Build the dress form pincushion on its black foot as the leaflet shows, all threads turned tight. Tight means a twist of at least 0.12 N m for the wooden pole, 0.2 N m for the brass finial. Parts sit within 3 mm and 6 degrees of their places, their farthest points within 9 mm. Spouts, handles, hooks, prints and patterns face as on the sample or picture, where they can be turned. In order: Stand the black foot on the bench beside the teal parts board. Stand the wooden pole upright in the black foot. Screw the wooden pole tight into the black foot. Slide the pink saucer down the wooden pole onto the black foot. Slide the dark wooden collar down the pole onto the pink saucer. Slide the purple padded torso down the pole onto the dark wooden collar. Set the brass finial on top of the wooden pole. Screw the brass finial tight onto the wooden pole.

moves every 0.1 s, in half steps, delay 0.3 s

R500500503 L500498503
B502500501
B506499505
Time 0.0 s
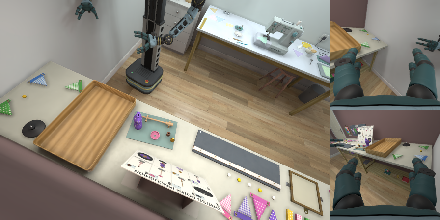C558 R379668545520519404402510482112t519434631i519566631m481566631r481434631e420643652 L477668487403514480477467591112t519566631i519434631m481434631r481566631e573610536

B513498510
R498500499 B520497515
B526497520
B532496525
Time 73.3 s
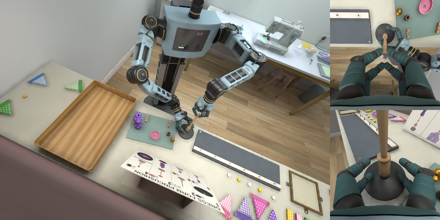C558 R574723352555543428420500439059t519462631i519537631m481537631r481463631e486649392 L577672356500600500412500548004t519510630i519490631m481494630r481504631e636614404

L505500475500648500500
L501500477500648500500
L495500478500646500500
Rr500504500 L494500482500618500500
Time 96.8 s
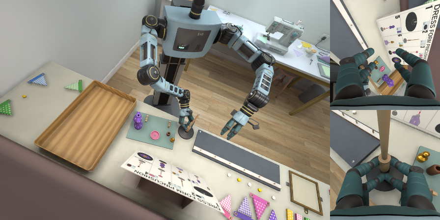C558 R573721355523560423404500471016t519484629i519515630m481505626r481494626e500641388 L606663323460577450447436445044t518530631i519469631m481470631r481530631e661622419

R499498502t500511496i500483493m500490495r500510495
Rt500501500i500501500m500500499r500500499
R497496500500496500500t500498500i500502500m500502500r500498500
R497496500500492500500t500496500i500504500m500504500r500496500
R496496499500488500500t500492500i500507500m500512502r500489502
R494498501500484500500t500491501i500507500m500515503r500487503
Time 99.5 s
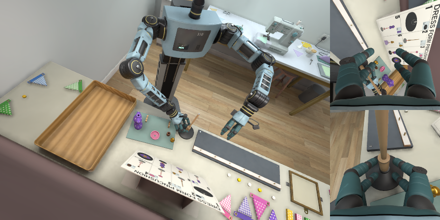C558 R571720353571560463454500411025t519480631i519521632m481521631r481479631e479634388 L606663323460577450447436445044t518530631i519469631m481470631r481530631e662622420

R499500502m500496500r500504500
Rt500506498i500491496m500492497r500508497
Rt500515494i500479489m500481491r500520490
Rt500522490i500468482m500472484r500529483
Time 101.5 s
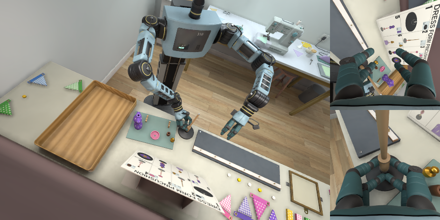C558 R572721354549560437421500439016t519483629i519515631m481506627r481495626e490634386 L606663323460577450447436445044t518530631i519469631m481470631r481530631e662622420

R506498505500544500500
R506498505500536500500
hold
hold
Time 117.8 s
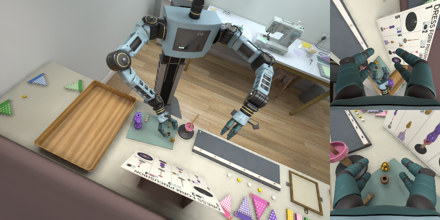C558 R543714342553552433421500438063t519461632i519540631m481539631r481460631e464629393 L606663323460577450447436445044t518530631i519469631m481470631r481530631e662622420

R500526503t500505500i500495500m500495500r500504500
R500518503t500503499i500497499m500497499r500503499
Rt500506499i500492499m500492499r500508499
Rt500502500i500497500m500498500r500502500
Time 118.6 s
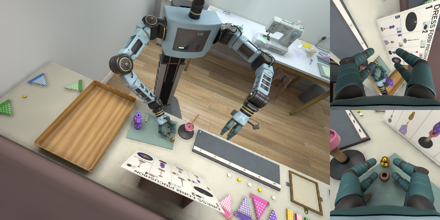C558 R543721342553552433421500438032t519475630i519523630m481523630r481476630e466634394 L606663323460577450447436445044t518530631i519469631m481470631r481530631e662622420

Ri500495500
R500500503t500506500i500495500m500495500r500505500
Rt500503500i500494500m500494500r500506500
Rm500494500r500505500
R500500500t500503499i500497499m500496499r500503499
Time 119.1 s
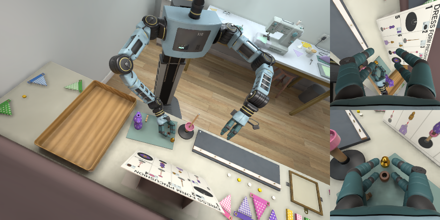C558 R543721342553552433421500438024t519481632i519522631m481522631r481478631e466634394 L606663323460577450447436445044t518530631i519469631m481470631r481530631e662622420

Rt500505498i500495498m500494498r500506498
Rt500501500i500498500m500496499r500504499
Rt500499501r500505500
Rt500498501m500495500
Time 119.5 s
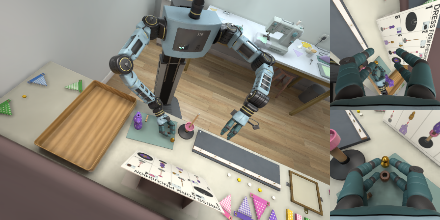C558 R543721342553552433421500438015t519485631i519516631m481518632r481481631e466635394 L606663323460577450447436445044t518530631i519469631m481470631r481530631e662622420

R500496503m500495499r500506499
R499482502m500494499r500507499
R499464502r500507498
R500438500500502500500m500493498r500507498
R504416501m500492498r500508498
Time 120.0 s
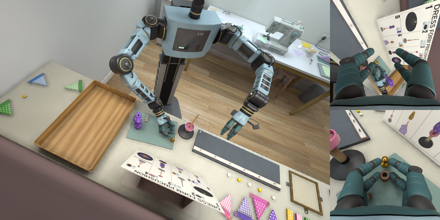C558 R543721342553552433421500438013t519485631i519515631m481518632r481482632e466635394 L606663323460577450447436445044t518530631i519469631m481470631r481530631e661622419

R514394499500504500500m500491497r500508497
R524380496500506500500
R532372495500508500500m500490497r500509497
R538370498500508500500m500490496r500509497
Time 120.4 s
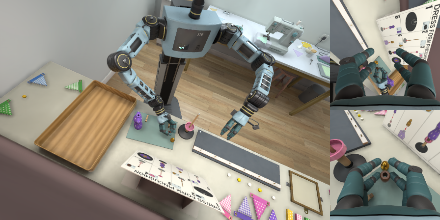C558 R543713342552553433421500439014t519485631i519515631m481518632r481483632e464629393 L606663323460577450447436445044t518530631i519469631m481470631r481530631e662622420

R543370502500508500500m500489496
R546370507500508500500r500510497
R551372514500508500500m500489496r500510496
R555374522500506500500m500488496
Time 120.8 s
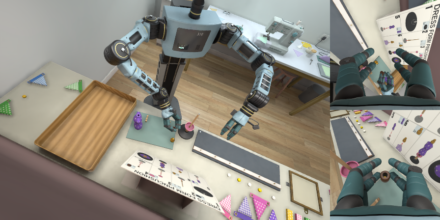C558 R548694341550553431419500442014t519485631i519515631m481518632r481483632e464615392 L606663323460577450447436445044t518530631i519469631m481470631r481530631e661622419

R560378528500506500500m500488495r500511496
R563384534499506502500m500487495
R572398536500506500500r500512496
R577418535500506500500m500487495
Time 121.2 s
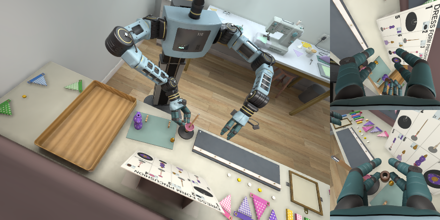C558 R555673342547553429416500445014t519485631i519515631m481518632r481483632e468600392 L606663323460577450447436445044t518530631i519469631m481470631r481530631e662622419

R577450532m500486495
R566478526r500513495
R544496518498502499500m500485495
R522500511m500485494r500514495
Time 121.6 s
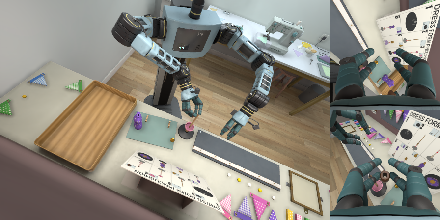C558 R566657347544553427414500448014t519485631i519515631m481517632r481483632e477587394 L606663323460577450447436445044t518530631i519469631m481470631r481530631e661622419

hold
Rm500484494
Rr500515495
Rm500483494
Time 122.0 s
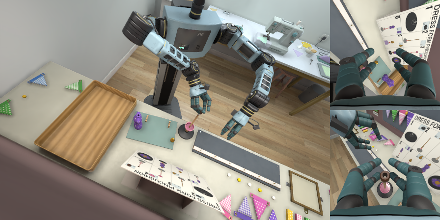C558 R575654350543553427414500450014t519485631i519515631m481517632r481483631e486585392 L606663323460577450447436445044t518530631i519469631m481470631r481530631e661622419

R499506502r500515494
R499514502499500502500m500483493r500516494
R497524503m500483493
R497530503m500482493r500517494
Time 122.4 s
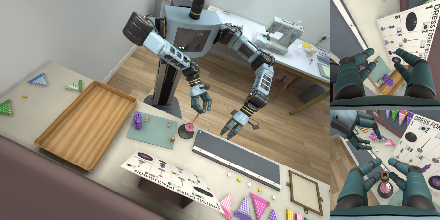C558 R575654350543552426414500450014t519485631i519515631m481517632r481483632e486585392 L606663323460577450447436445044t518530631i519469631m481470631r481530631e662622420

R497534503r500517493
R499538502
R499544502m500481492r500518493
R497554503
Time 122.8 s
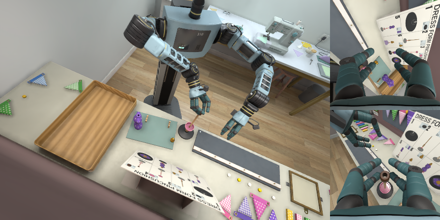C558 R575658350543552426414499450014t519485631i519515631m481517632r481483632e487587391 L606663323460577450447436445044t518530631i519469631m481470631r481530631e662622420

R497568503e515554479
R497584503r500519493e519564477
R497598503m500480492e522576477
R497606503r500519492e525580479
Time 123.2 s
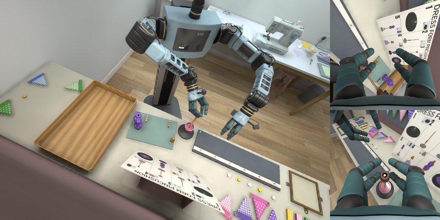C558 R575665350543552426414499450014t519485631i519515631m481517632r481483632e489592389 L606663323460577450447436445044t518530631i519469631m481470631r481530631e662622420

R499608504m500480491r500520492e522582482
R497606503m500479491
R497598503
R497586503r500521492
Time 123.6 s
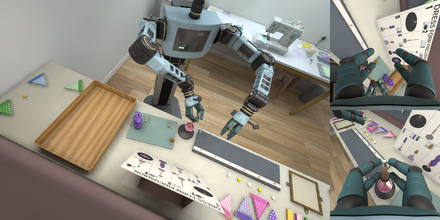C558 R575681350543552426414499450014t519485631i519515631m481517632r481483632e492602385 L606663323460577450447436445044t518530631i519469631m481470631r481530631e662622420

R497570503r500521491
R499552504m500478491
R497532503m500478490r500522491
R499516502
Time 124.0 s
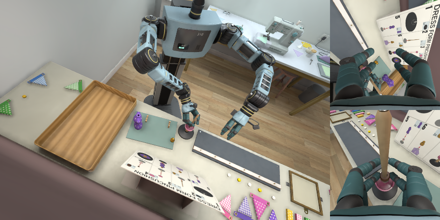C558 R575696350543552426414499450014t519485631i519515631m481517631r481483632e496615383 L606663323460577450447436445044t518530631i519469631m481470631r481530631e662622420

Rm500477490
Rr500523490
hold
hold
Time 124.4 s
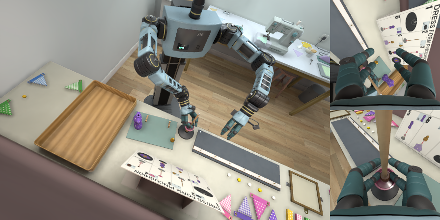C558 R575702350543552426414499450014t519485631i519515631m481517631r481483632e497620383 L606663323460577450447436445044t518530631i519469631m481470631r481530631e662622420

Rt500488500i500512500m500488493r500511493
Rm500490493r500509493
Rm500492493r500508494
Rm500493495r500506496
Rm500495496r500505497
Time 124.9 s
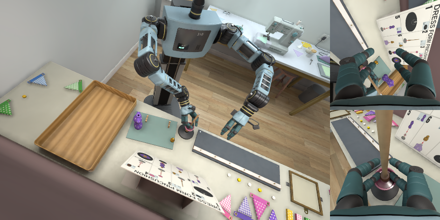C558 R575702350543552426414499450025t519479632i519520631m481517631r481483631e497620383 L606663323460577450447436445044t518530631i519469631m481470631r481530631e662622420

Rm500497498r500503498
Rm500498499r500502499
Rm500499500r500500499
Rm500501501r500499500
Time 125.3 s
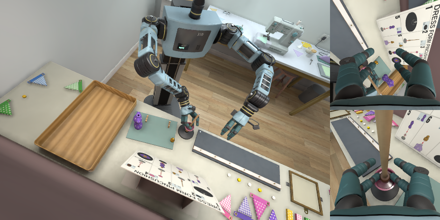C558 R575702350543552426414499450037t519473631i519527631m481518628r481482628e497620383 L606663323460577450447436445044t518530631i519469631m481470631r481530631e662622420

Rm500503501r500497501
Rm500504502r500496502
Rm500506502r500494502
Rm500506502r500494502
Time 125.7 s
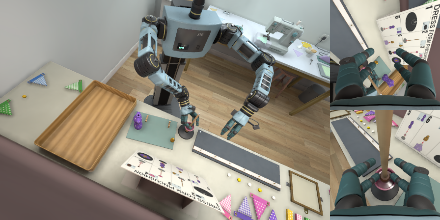C558 R575702350543552426414499450037t519473631i519527631m481519628r481481628e497620383 L606663323460577450447436445044t518530631i519469631m481470631r481530631e662622420

hold
Rm500503501
hold
hold
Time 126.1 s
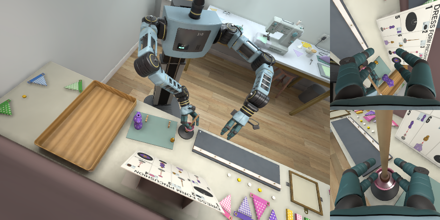C558 R575702350543552426414499450037t519473631i519527631m481525631r481475630e497620383 L606663323460577450447436445044t518530631i519469631m481470631r481530631e662622420

R488496521500502500500t500496500i500504500m500505500r500495500
R474492541500504500500t500484500i500516500m500517500r500483500
R448490560504516501500t500480500i500521500m500521500r500479500
R424490564507530501500r500484500
R397494550513544503500
R376500527517556504500
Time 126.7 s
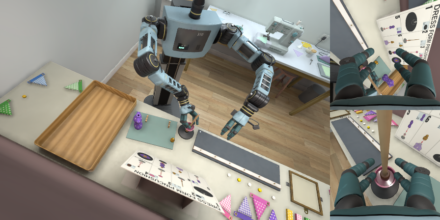C558 R574702352542552426413499450048t519468632i519531631m481532631r481468631e497620383 L606663323460577450447436445044t518530631i519469631m481470631r481530631e662622420

R363506509520562504500i500501500
R358508499522566505500
R357508504520572504500
R358506515516578506500e438520516
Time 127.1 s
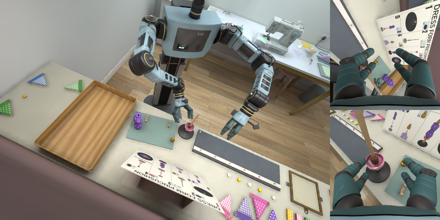C558 R560701360527557422405501468079t519453631i519548631m481548631r481453631e490619384 L606663323460577450447436445044t518530631i519469631m481470631r481530631e662622420

R363504534509584505500e445546519
R369504552502588507500
R377506564495590506500
R388506563491586505500e491544511
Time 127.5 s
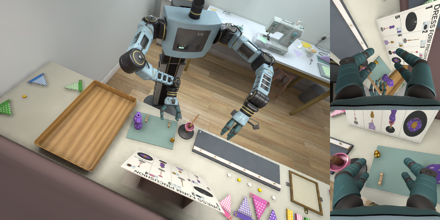C558 R537702361497566425400501505079t519453631i519548631m481548631r481453631e480620386 L606663323460577450447436445044t518530631i519469631m481470631r481530631e662622420

R405512543491572505500
R422516519492556504500
R449516502496534502500
hold
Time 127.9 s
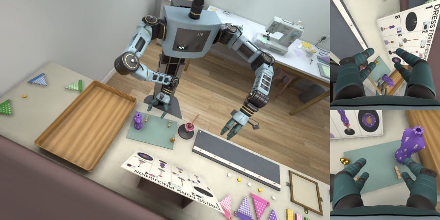C558 R516703370462566435413499550079t519452631i519548631m481548631r481453631e474628389 L606663323460577450447436445044t518530631i519469631m481470631r481530631e662623419

hold
R496500502
R497498503500502500500
hold
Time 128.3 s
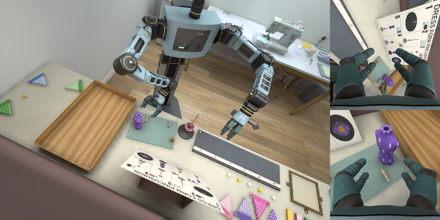C558 R506705372447563444427500569079t519452631i519548631m481548631r481453631e472631390 L606663323460577450447436445044t518530631i519469631m481470631r481530631e661622419

hold
R486508486t500504500i500496500m500496500r500505500
R472518471
R456528459t500504500i500496500m500496500r500505500
R452530455t500504500i500496500m500496500r500504500
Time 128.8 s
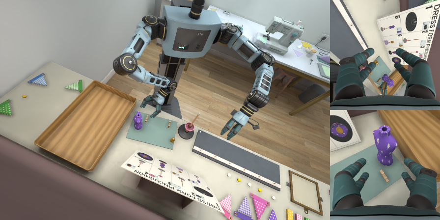C558 R505705372446563445429500570079t519452631i519548631m481548631r481453631e471631390 L606663323460577450447436445044t518530631i519469631m481470631r481530631e661622419

R450530454t500504500i500496500m500495500r500503500
R453530456t500502500i500496500r500504500
R459526461t500504500i500493500m500493500r500508500e476506514
R467522468t500502500i500497500m500497500r500503500e476514517
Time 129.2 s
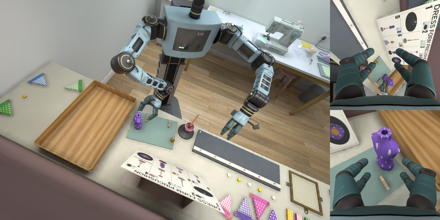C558 R500709366446563445429500570070t519457631i519544631m481544631r481458631e468630391 L606663323460577450447436445044t518530631i519469631m481470631r481530631e661622419

R478514479t500500499i500501500m500501500r500498500
R488506490t500499500i500502500m500502500
Rr500497500
hold
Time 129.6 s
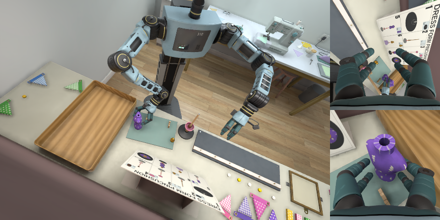C558 R493714359446563445429500570061t519461631i519538631m481538631r481463631e464630394 L606663323460577450447436445044t518530631i519469631m481470631r481530631e661622419

hold
hold
hold
R500500503t500512500i500488500m500488500r500512500
R502502501
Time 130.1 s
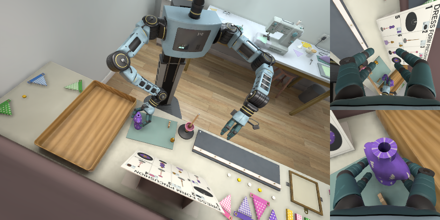C558 R492715358446563445429500570063t519460631i519540631m481540631r481460631e463631395 L606663323460577450447436445044t518530631i519469631m481470631r481530631e661622419

Rt500512500i500488500m500488500r500512500
R502502501t500502500i500499500m500495500r500505500
Rt500505499i500494499m500494499r500504499
Rt500510497i500487497m500488497r500510497
Rt500513497i500483496m500484496r500513496
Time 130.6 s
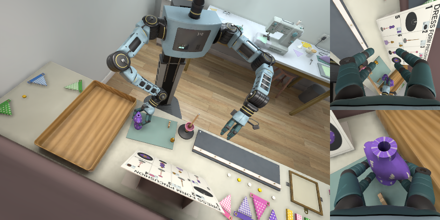C558 R492715358446563445429500570046t519469632i519531632m481531632r481470631e463632395 L606663323460577450446436445044t518530631i519469631m481470631r481530631e661622419

Rt500512497
Ri500486497
hold
R499490502
R499472502500498500500
R504448501500494500500
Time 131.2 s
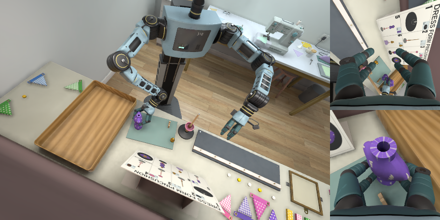C558 R492715358446563445429500570043t519470631i519529631m481529631r481473630e463632394 L606663323460577450447436445044t518530631i519469631m481470631r481530631e661622419

R516424500500486500500
R540410499500478500500
R572408497499470502500
R600414495499466502500
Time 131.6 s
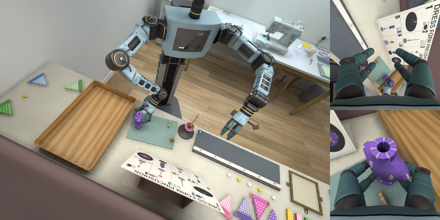C558 R492711358447564444427500569043t519470631i519529631m481529631r481473630e462630395 L606663323460577450447436445044t518530631i519469631m481470631r481530631e661622419

R617420493499464502500
R623422493500464500500
R622420494500464500500
R619416494498464499500
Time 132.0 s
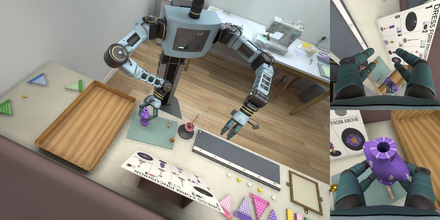C558 R504696357456563436417500556043t519470631i519529631m481529631r481473630e461623394 L606663323460577450446436445044t518530631i519469631m481470631r481530631e661622419

R615412496498464499500
R612408496498466499500
R609404497500468500500
R606400497500468500500
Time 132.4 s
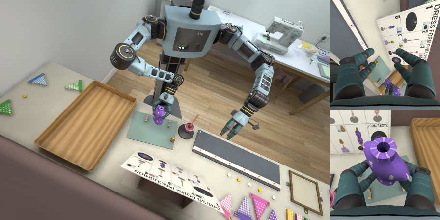C558 R524684355470563429408500539043t519470631i519529631m481529631r481473630e470618389 L606663323460577450447436445044t518530631i519469631m481470631r481530631e661622419

R603398497500470500500
R602398499498470499500
R603398497498470499500
R606406497498470499500
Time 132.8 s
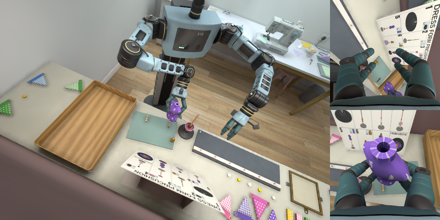C558 R542669354483564425402499522043t519470631i519529631m481529631r481473630e478611387 L606663323460577450447436445044t518530631i519469631m481470631r481530631e661622419

R609420497500472500500
R603444497500476500500
R592470498498480499500
R568488499500486497500
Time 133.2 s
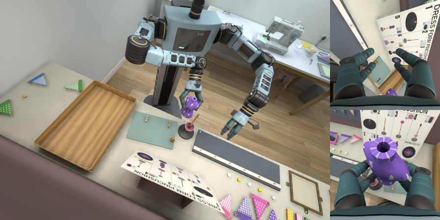C558 R559653353495563423400499506043t519470631i519529631m481529631r481473630e486604386 L606663323460577450447436445044t518530631i519469631m481470631r481530631e662622420

R538498501
hold
R502500501498498499500
hold
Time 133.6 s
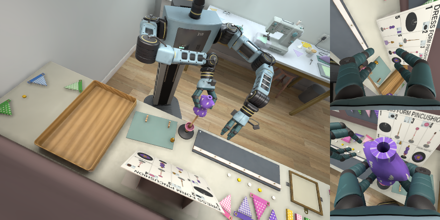C558 R574648352503564423400499496043t519470631i519529631m481529631r481473630e496601385 L606663323460577450447436445044t518530631i519469631m481470631r481530631e661622419

hold
R497510500500500500500
R497520500503500500500
R497530500
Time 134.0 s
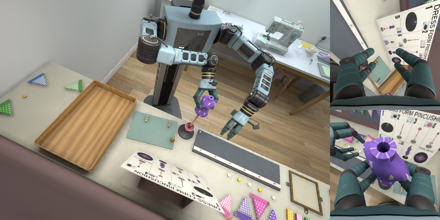C558 R575648352504563423400500494043t519470631i519529631m481529631r481473630e497601385 L606663323460577450447436445044t518530631i519469631m481470631r481530631e662622420

R497534500
R496536502
R497540503500498500500
R497552503500492500500
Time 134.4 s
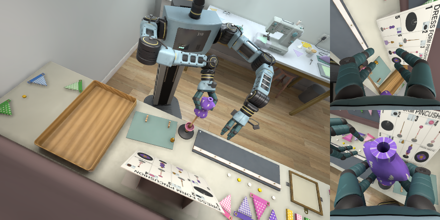C558 R575651352504564423400500494043t519470631i519529631m481529631r481473630e497602385 L606663323460577450447436445044t518530631i519469631m481470631r481530631e662622420

R497564503500484500500
R496582502500476500500e480526496
R494596501500468500500e480512499
R494604501500462500500e477514499
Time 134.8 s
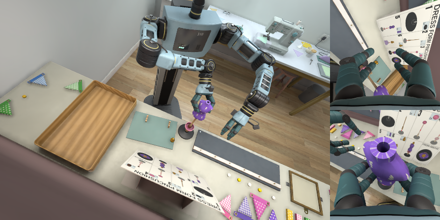C558 R575658352506564423400500493043t519470631i519529631m481529631r481473630e498605384 L606663323460577450447436445044t518530631i519469631m481470631r481530631e662622420

R493604502500460500500e470526499
R495594503500464500500
R495582503501470498500
R496562502500476500500
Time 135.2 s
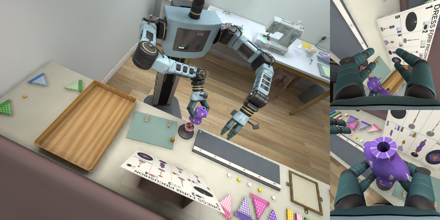C558 R574673352519564425403500476043t519470631i519529631m481529631r481473630e495608384 L606663323460577450447436445044t518530631i519469631m481470631r481530631e662622420

R496544502500482500500i501486497m501485496r501511498
R496526502
R497512503
hold
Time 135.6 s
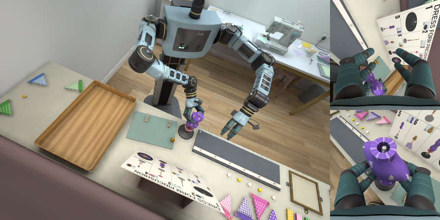C558 R574686352531564430408500460043t519470631i519529631m481529631r481473630e491614384 L606663323460577450447436445044t518530631i519469631m481470631r481530631e661622420

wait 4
Rt499512497i501487497m501486496r501511497
hold
hold
Rt500507499i501493499m501492499r501506499
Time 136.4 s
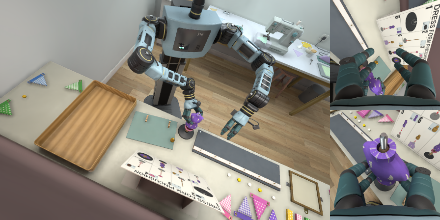C558 R574689352533564431410500457043t519469631i519529631m481529631r481473631e490615384 L606663323460577450447436445044t518530631i519469631m481470631r481530631e662622420

Rt500501500i500499500m500499500r500501500
Rt500498500i500502500m500502500r500498500
Rt500496500i500504500m500504500r500496500
Rt500491500i500509500m500509500r500489500
Rt500482500i500518500m500517500r500480500
Rt500487500i500515500r500483500
